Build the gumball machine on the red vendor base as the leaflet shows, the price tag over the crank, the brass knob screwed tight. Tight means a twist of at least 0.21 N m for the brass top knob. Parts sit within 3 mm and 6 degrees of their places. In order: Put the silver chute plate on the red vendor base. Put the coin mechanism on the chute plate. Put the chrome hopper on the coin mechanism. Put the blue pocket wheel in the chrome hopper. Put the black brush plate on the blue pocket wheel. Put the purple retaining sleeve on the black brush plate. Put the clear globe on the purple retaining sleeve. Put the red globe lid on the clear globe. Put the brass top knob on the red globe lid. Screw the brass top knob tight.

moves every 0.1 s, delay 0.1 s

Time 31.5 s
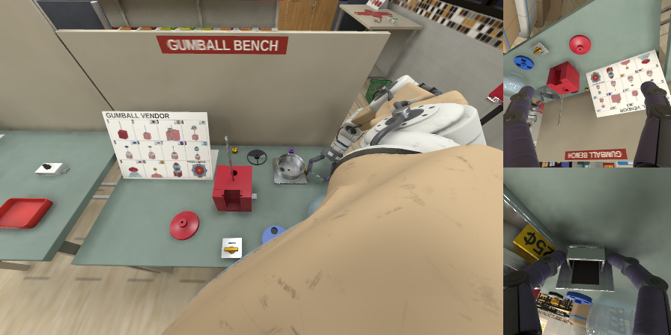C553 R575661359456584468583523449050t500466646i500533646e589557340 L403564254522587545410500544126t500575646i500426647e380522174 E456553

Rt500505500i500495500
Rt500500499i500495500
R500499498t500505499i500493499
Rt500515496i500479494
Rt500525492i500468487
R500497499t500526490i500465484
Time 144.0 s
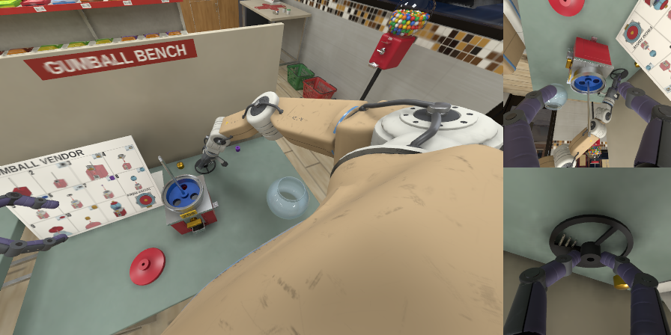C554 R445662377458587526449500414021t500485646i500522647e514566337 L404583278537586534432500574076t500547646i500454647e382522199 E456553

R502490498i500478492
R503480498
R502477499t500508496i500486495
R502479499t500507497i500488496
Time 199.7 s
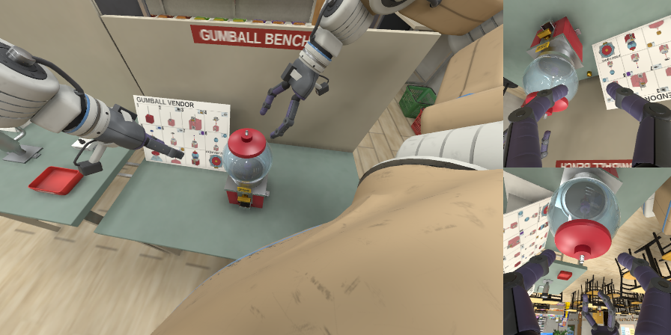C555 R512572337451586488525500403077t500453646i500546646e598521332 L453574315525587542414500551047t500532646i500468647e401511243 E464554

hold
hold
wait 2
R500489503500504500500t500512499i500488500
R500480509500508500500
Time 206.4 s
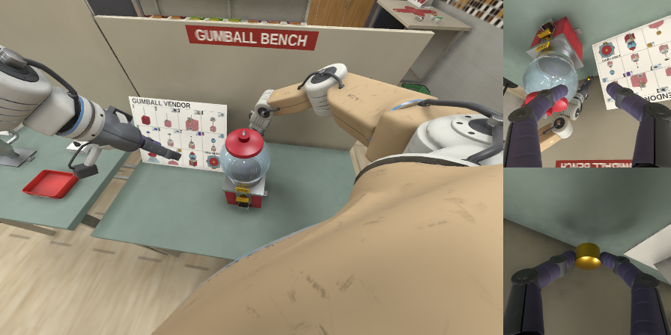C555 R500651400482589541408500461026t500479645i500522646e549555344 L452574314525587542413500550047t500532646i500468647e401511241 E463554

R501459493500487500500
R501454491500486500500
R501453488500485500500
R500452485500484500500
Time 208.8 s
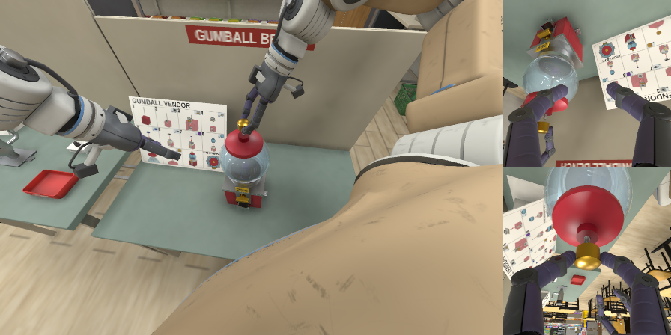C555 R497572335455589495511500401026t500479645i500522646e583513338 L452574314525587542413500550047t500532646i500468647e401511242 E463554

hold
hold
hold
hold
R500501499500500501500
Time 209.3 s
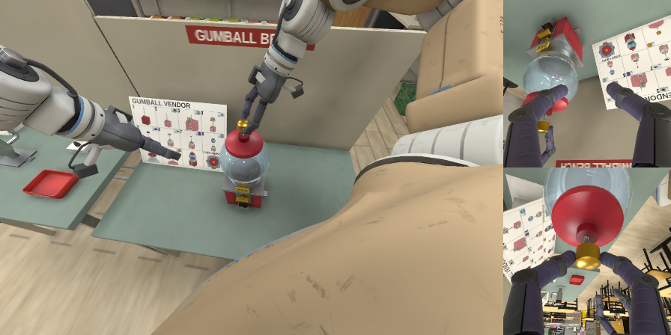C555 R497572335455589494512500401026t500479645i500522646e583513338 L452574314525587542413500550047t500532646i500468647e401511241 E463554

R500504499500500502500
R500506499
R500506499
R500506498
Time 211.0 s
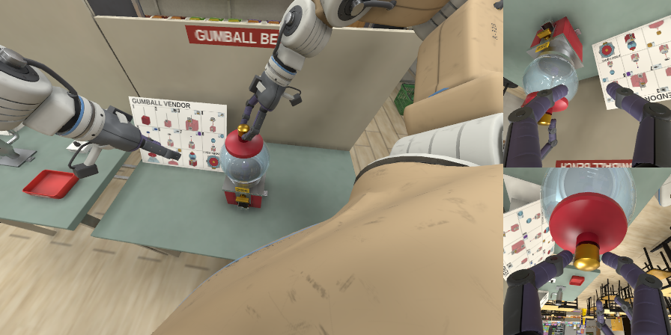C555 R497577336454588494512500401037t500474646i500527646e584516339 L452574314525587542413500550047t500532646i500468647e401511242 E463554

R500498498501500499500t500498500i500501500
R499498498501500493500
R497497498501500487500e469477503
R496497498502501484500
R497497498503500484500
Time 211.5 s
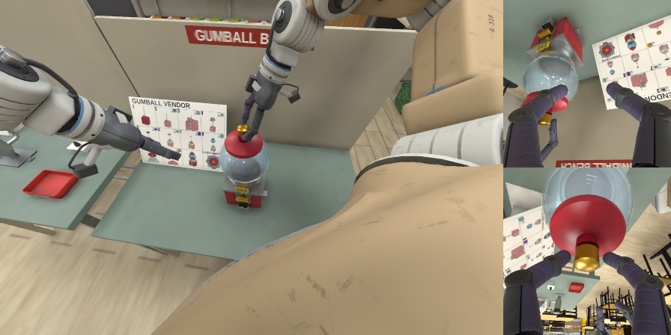C555 R497577336462593495512500401039t500472646i500527646e577511339 L452574314525587542413500550047t500532646i500468647e401511241 E463554

R498498497502500484500e459477496
R498498498502500484500e458474491
R498499498502500484500e456475487
R498499498502497484500e458477484
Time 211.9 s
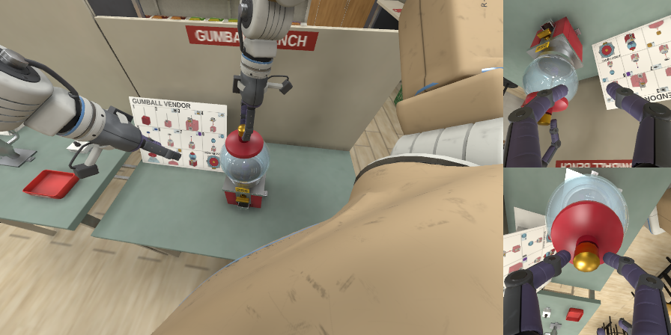C555 R497577336485599498512500401039t500472646i500527646e561500337 L452574314525587542413500550047t500532646i500468647e401511242 E463554

R498498498503479490500e472482485
R499498499502459497500
R501498499500450500500
R501499499500449500500
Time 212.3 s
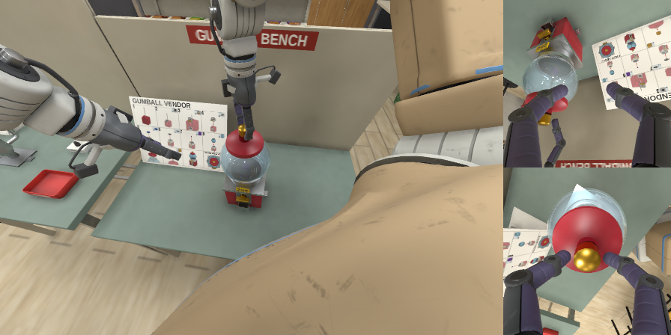C555 R497577336500600500542500409039t500472646i500527646e550492332 L452574314525587542413501550047t500532646i500468647e402511242 E463554

R500499498500448500500e497494495
R500499498500448500500
R500498498500449500500
R500498498500448500500
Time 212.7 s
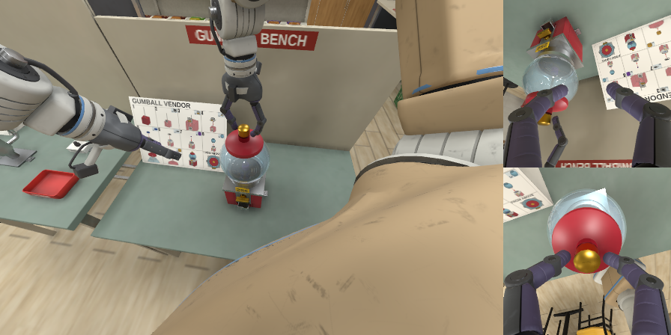C555 R496577336501600500593499462039t500472646i500527646e549490330 L452574314525587542413500550047t500532646i500468647e401511242 E463554

R500498499500449500500
R500499498500448501500
R501499498500448501500
R501498498500448500500e498501500
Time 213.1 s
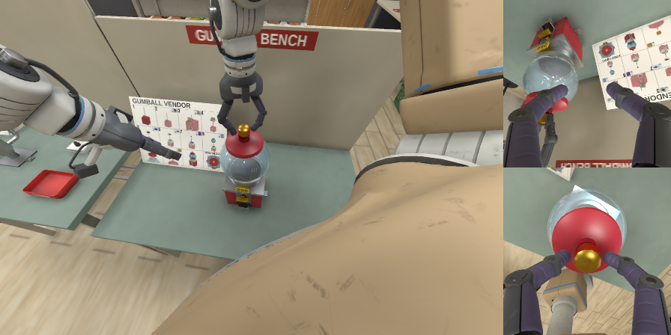C555 R496577336500600500593500538039t500472646i500527646e549489329 L452574314525587542413500550047t500532646i500468647e401511242 E463554

R500498499500448500500e497505504
R500499499500449500500
R500499499500449500500
R500499498500452500500
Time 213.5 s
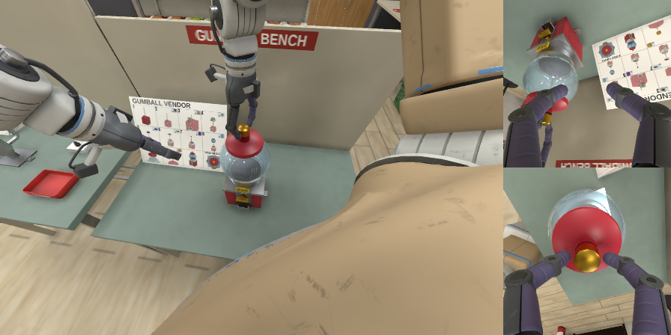C555 R496577336500600500541500591039t500472646i500527646e550489329 L452574314525587542413500550047t500532646i500468647e401511242 E463554

R500498498500469500500
hold
R500499498
hold
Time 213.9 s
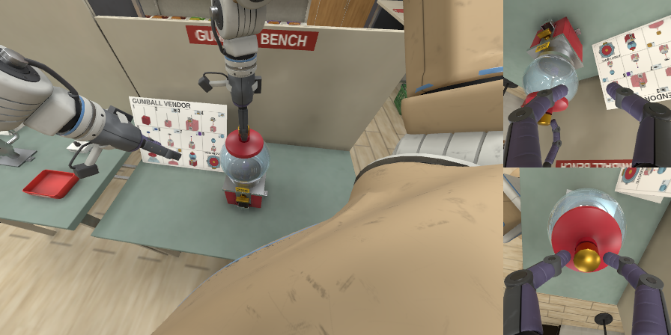C555 R497577336500600500495500600039t500472646i500527646e549488328 L452574314525587542413500550047t500532646i500468647e401511242 E463554

hold
R500498498
R499497497t500505500i500496500
hold
Ri500496500
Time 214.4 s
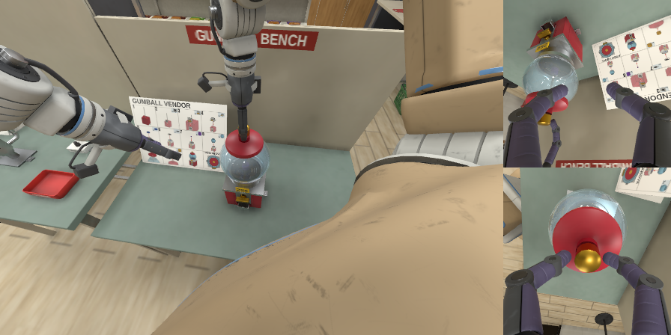C555 R496576335500600500496500600036t500474646i500526646e549488328 L452574314525587542413500550047t500532646i500468647e401511242 E463554

Rt500504500i500496500
Rt500504500i500496500
Rt500504500i500501500
Rt500504499i500493498
Rt500513495i500478492
Rt500521490i500466484
Rt500523489i500465483
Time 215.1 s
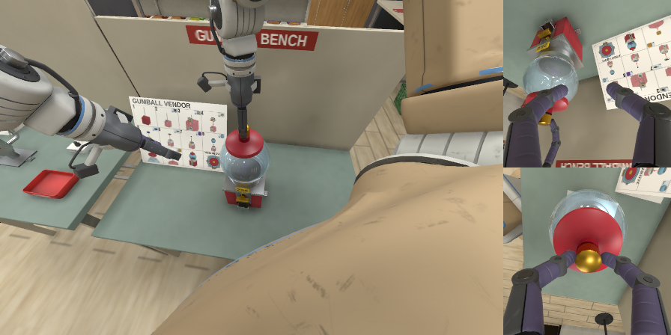C555 R496576335500600500496500600027t500479646i500523646e549488328 L452574314525587542413500550047t500532646i500468647e401511242 E463554

R501499498500503500500t500524489i500465483
R501499498500522500500
R501498499500542500500t500523490
R502498498500552500500
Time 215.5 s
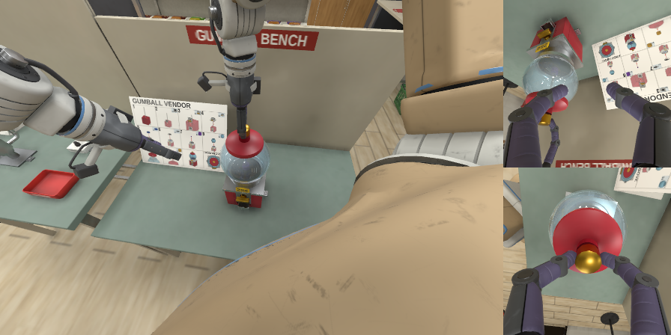C555 R496577335500600500508500600025t500480645i500522646e549488328 L452574314525587542413500550047t500532646i500468647e402511242 E463554

R502499498500553500500e498505504
R502499497500554500500
R502498497500554500500
R502499496500554499500
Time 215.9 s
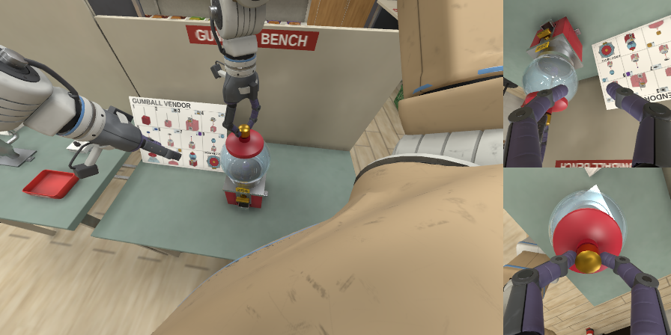C555 R496577335500600500576500565025t500480645i500522646e550490330 L452574314525587542413500550047t500532646i500468647e402511241 E463554

R501499496500555499500
R501499496500554500500
R501499495500555500500e498503502
R500499495500554500500e496497497
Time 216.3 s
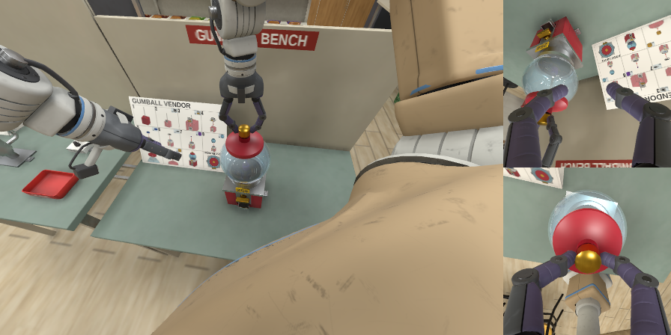C555 R496577336500600500600500492025t500480645i500521646e550493332 L452574314525587542413500550047t500532646i500468647e402511241 E463554

R500498495500554500500e496499498
R499499495500554500500e497504502
R499499495499554500500e496502501
R498499495499555500500e496499499
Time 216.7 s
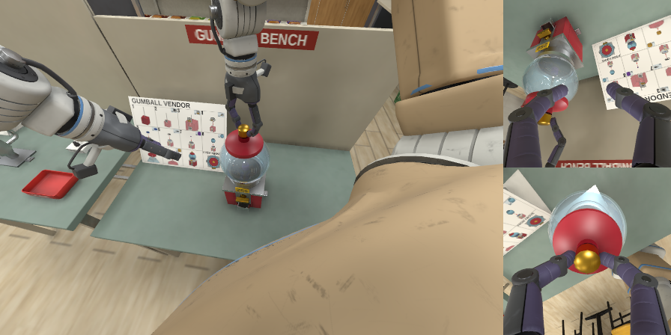C555 R497576335500600501564501423025t500479646i500521646e550493332 L452574314525587542413500550047t500532646i500468647e401511241 E463554

R498499496500554500500e496502501
R497499496500554500500e497504503
R497499496500553501500e497500500
R497499497500555501500e498500500
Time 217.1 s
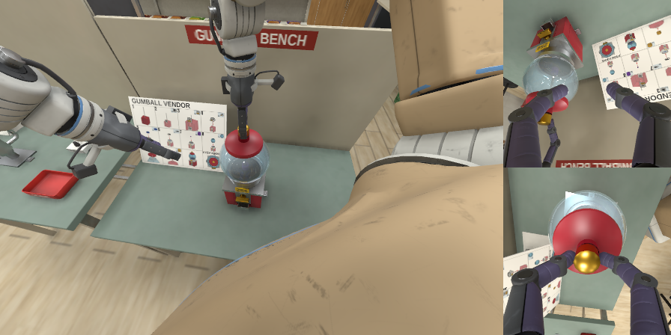C555 R496577335501600501490501400025t500479646i500520646e549493332 L452574314525587542413500550047t500532646i500468647e401511241 E463554

R497499497500555501500
R497499498500554501500t500525489i500468484e498502501
R497499498500553501500e498499499
R498499498500554500500
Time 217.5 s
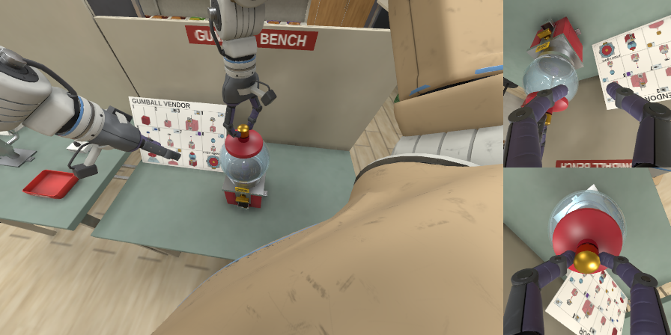C555 R496577335500600501422501438025t500479646i500520646e549493332 L452574314525587542413500550047t500532646i500468647e401511241 E463554

R498499499500554501500e498503502
R498499499500554501500e499499499
R499499499500553501500
R499499499500553501500
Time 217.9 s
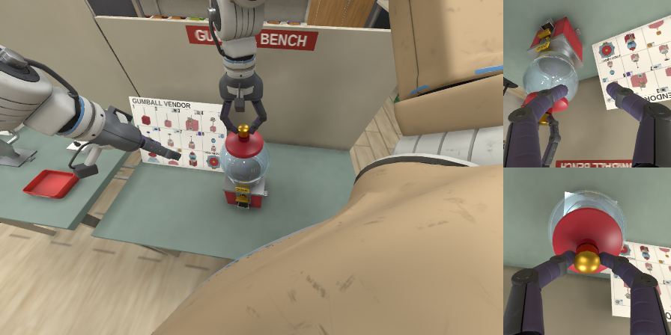C555 R496577335501600500401501512025t500479646i500520646e549493332 L452574314525587542413500550047t500532646i500468647e401511242 E463554

R500499499500550500500e499504503
R500499499500533500500
hold
hold
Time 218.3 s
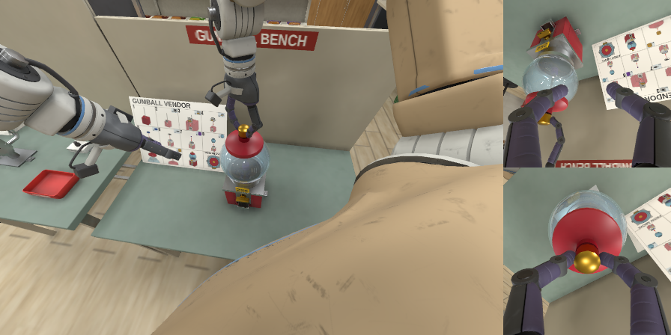C555 R496577335500600500430501571025t500479646i500520646e549494333 L452574314525587542413500550047t500532646i500468647e401511242 E463554

hold
Rt500513495i500482494
Rt500501500i500499500
Rt500498500i500502500
Rt500496500i500504500
hold
Rt500498500
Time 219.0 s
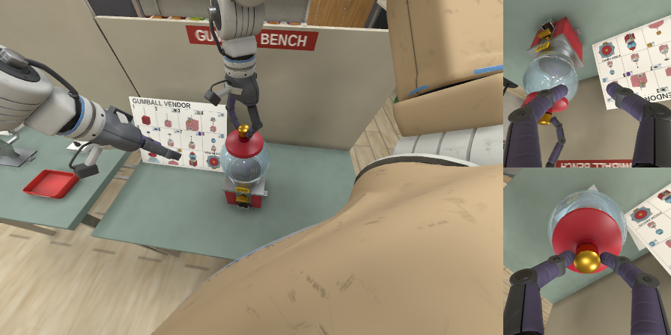C555 R496577335500600500430500572030t500476646i500523646e549494333 L452574314525587542413500550047t500532646i500468647e401511242 E463554

Rt500498500
Ri500501500
R500498498500488500500t500498500i500502500
R500498498500467500500
R500499498500452500500
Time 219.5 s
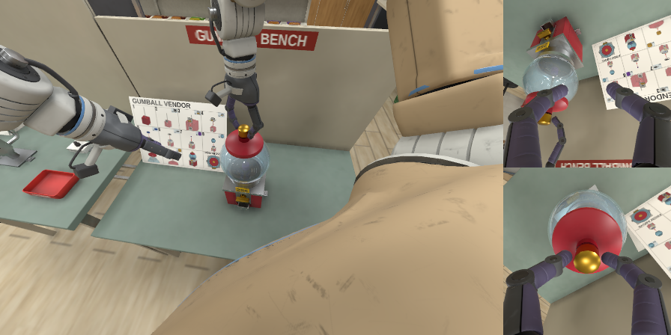C555 R496577335500600500425500567036t500473646i500526646e549494333 L452574314525587542413500550047t500532646i500468647e401511242 E463554

R500499498500446500500e497494495
R500498498500446500500
R500498498500445500500
R500499498500446500500
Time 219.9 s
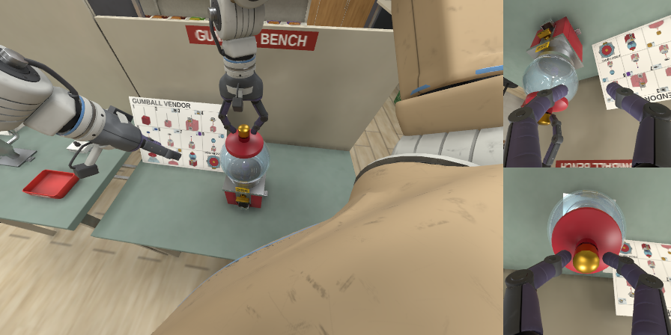C555 R496577335500600500400500497038t500473646i500527646e549492331 L452574314525587542413500550047t500532646i500468647e401511242 E463554

R500499499500446500500e497494494
R500498499500445500500
R500498498500446500500
R500498498500446500500
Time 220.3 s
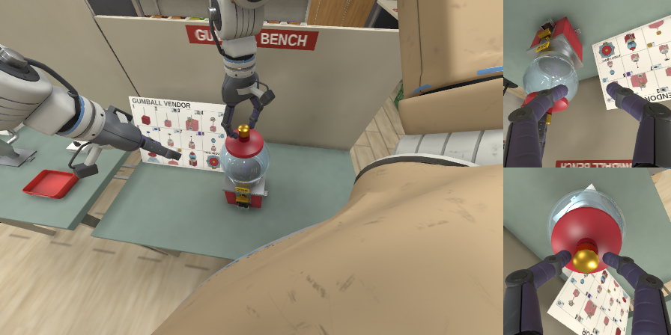C555 R496577335501600500433500426038t500473646i500527646e549489329 L452574314525587542413500550047t500532646i500468647e401511242 E463554

R501499498500445500500e498501501
R500499498500446500500
R500499498500446500500e498502502
R500499498500445500500
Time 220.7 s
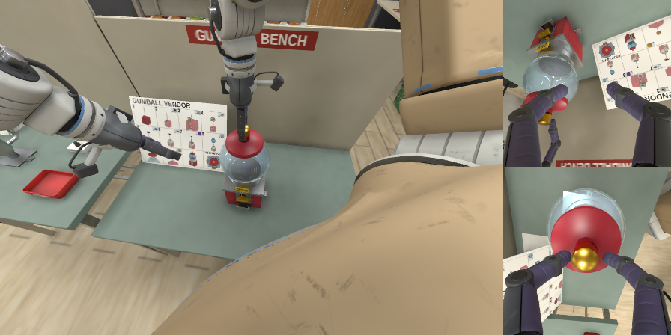C555 R496577335500600500507500400038t500473646i500527646e549489329 L452574314525587542413500550047t500532646i500468647e401511242 E463554

R500499498500445500500
R500498499500446500500e499502501
R501498498500445500500
R501499498500445500500
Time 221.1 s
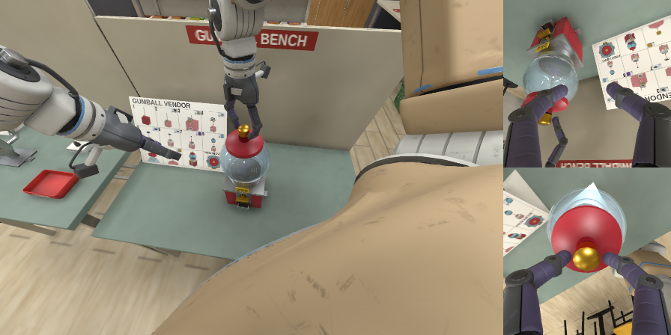C555 R496577335501600500577500436038t500473646i500527646e549489329 L452574314525587542413500550047t500532646i500468647e401511242 E463554

R500499499500444500500e498501501
R500498499500445500500
R500498498500446500500
R500499498500445500500e499502502
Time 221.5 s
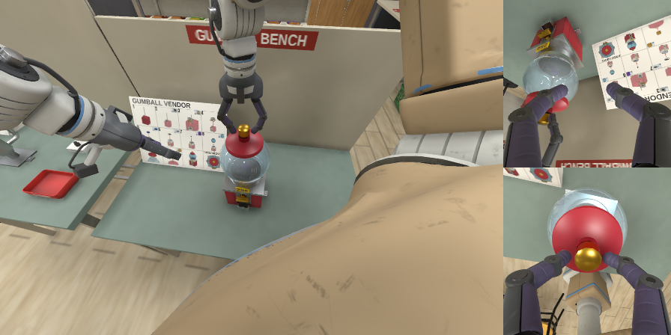C555 R496577335501600500599499511038t500473646i500527646e549489329 L452574314525587542413500550047t500532646i500468647e401511242 E463554

R500499498500446500500
R500499499500446500500
R500498499500445500500e499502502
R500498498500445500500
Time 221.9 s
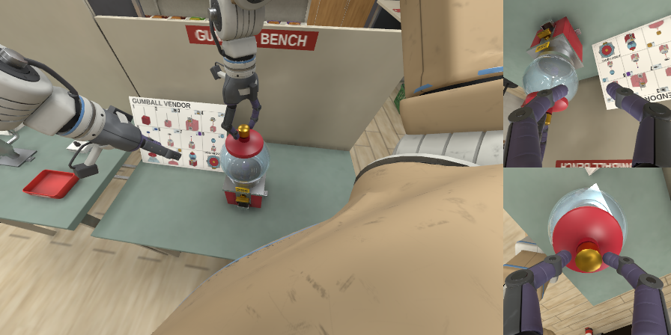C555 R496577335501600500561499580038t500473646i500527646e549488328 L452574314525587542413500550047t500532646i500468647e401511242 E463554

R500499498500447500500
R500499498500459500500
R500498498500479500500
hold
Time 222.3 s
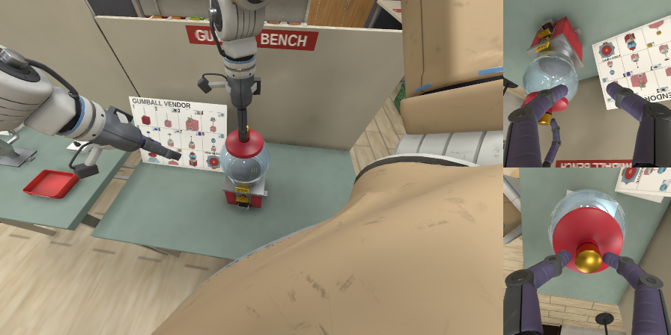C555 R496577335500600500491500600038t500473646i500527646e549488328 L452574314525587542413500550047t500532646i500468647e401511242 E463554

hold
Rt500504500i500496500
hold
Rt500504500i500496500
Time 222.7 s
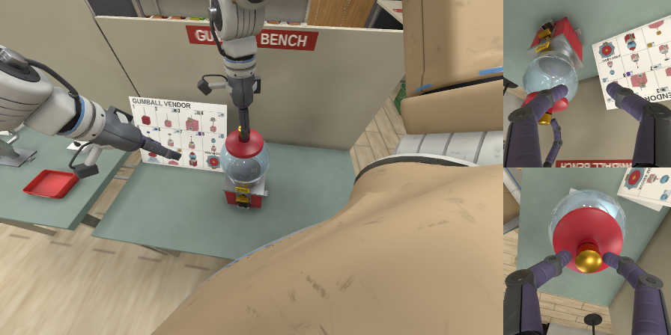C555 R496577335500600500486500599037t500473646i500526646e549488328 L452574314525587542413500550047t500532646i500468647e401511242 E463554

Rt500504500i500501500
Rt500504500i500501500
Rt500504500
Rt500503499i500494499
R500499499t500511496i500481494
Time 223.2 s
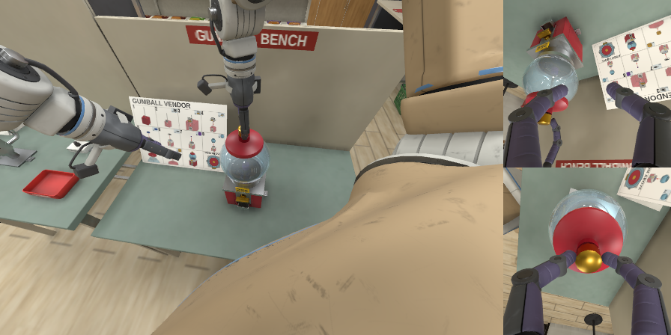C555 R496577335500600500486500599030t500479646i500526646e549488328 L452574314525587542413500550047t500532646i500468647e401511242 E463554

Rt500513495i500478493
Rt500513495
R501499498500512500500t500515495i500479493
R501499498500533500500t500515494i500479492
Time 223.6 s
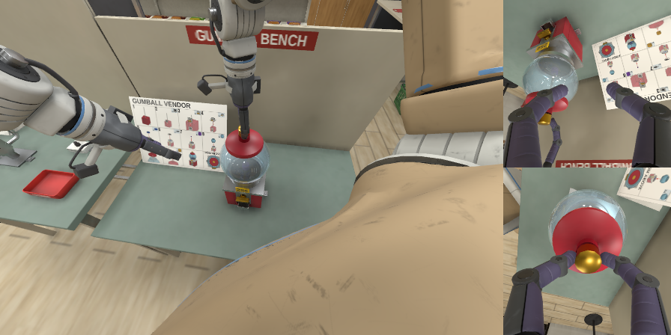C555 R496577335500600500488500599026t500480645i500523646e549488328 L452574314525587542413500550047t500532646i500468647e401511242 E463554

R500499498500549500500t500515494i500478492
R500499499500555500500t500516494i500476491
R501499498500554500500t500518493i500472489
R501499498500555500500t500521491i500469486
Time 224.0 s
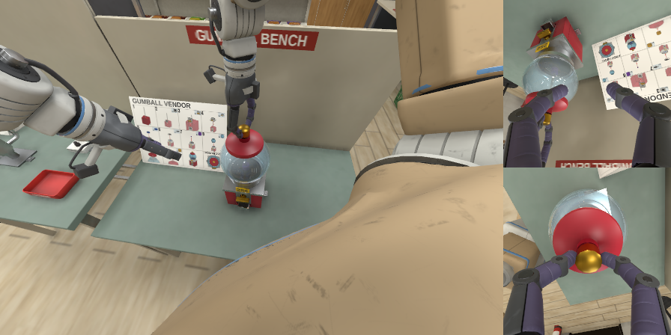C555 R496577335500600500555500583026t500481645i500523646e549490330 L452574314525587542413500550047t500532646i500468647e401511242 E463554

R501499498500555500500t500523489i500466484e498505503
R501499497500555500500
R501498497500555500500i500466484
R501499497500556500500e497501501
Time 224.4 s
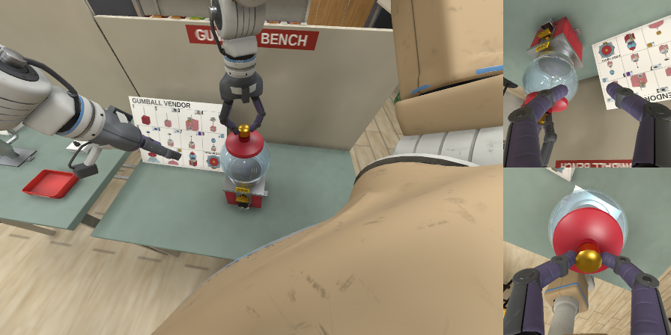C555 R496577335500600500598500517025t500481645i500522646e550492332 L452574314525587542413500550047t500532646i500468647e402511241 E463554

R501499496500555499500
R501498496500555499500e496501500
R500499496500555500500e497503501
R500499496500555500500e497499499
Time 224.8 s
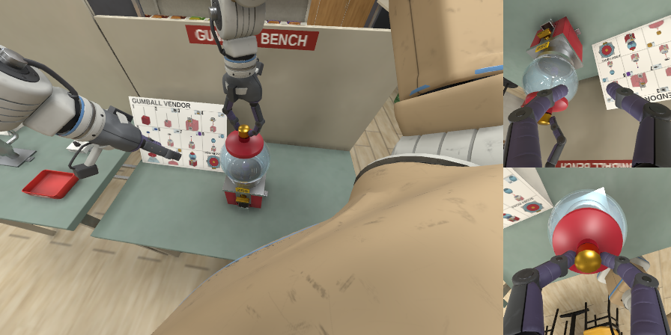C555 R496577335500600500580500440025t500480645i500521646e550493332 L452574314525587542413500550047t500532646i500468647e401511241 E463554

R500498496500554500500e497499499
R499499496500555500500e497503502
R499499496500555500500e497501500
R499498496500554500500e497499499
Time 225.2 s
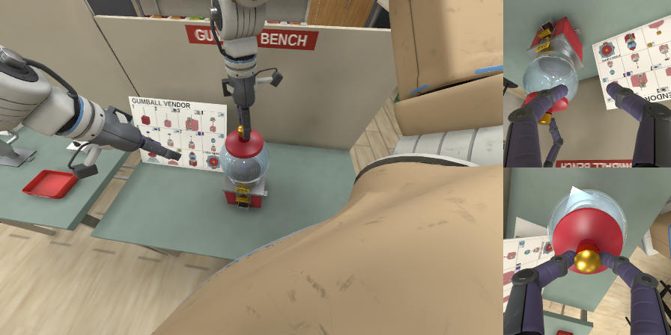C555 R497577335500600500510500401025t500480645i500521646e550493332 L452574314525587542413500550047t500532646i500468647e401511241 E463554

R498499496500554500500e497502501
R498499497500555500500e497502501
R498498497500555500500e498499499
R498499497500555501500
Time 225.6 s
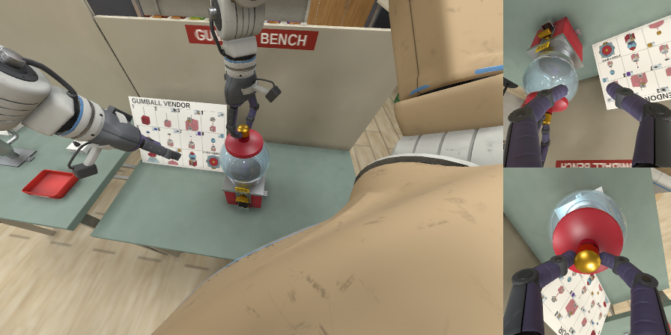C555 R496577335501600500436501423025t500480645i500521646e549493332 L452574314525587542413500550047t500532646i500468647e401511241 E463554

R499499497500555501500e499503503
R499499498500555500500e498498499
R498499498500554500500
R499498498500556500500e498503502
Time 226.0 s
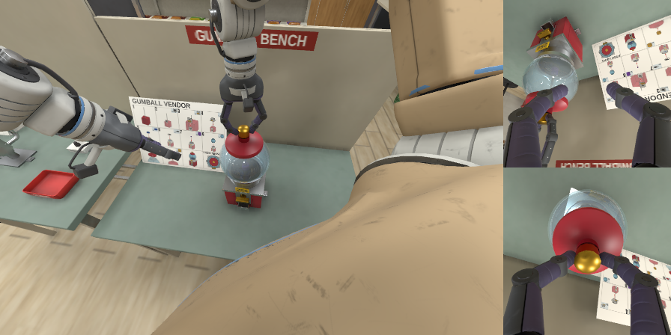C555 R496577335501600500400501494025t500480645i500521646e549493332 L452574314525587542413500550047t500532646i500468647e401511241 E463554

R499499498500555501500
R499499498501555500500e498499499
R500499498500542500500
R499499498500522500500
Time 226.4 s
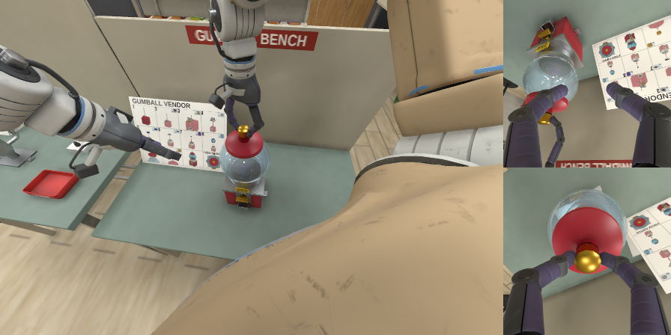C555 R496577335501600500426500567025t500480645i500521646e549494333 L452574314525587542413500550047t500532646i500468647e401511242 E463554

hold
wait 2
Rt500513495i500483494
Rt500499500i500499500
Rt500498500i500502500
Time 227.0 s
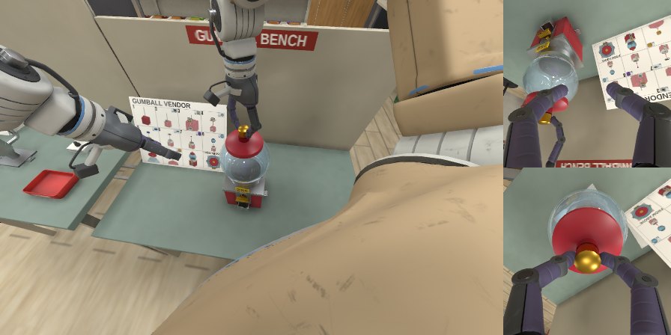C555 R496577335500600500434500575026t500479645i500522646e549494333 L452574314525587542413500550047t500532646i500468647e401511242 E463554

Rt500496500i500504500
hold
Rt500498500
R501498498t500498500
Rt500498500i500501500
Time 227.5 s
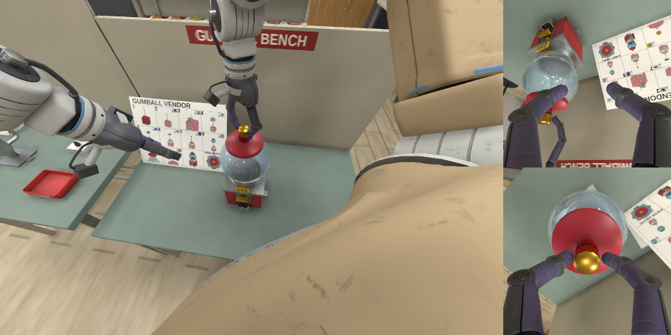C555 R496577335500600500434500575034t500475646i500526646e549494333 L452574314525587542413500550047t500532646i500468647e401511242 E463554

R500498498500488500500
R500499498500466500500t500499500e498495496
R500499499500451500500
R500498499500446500500
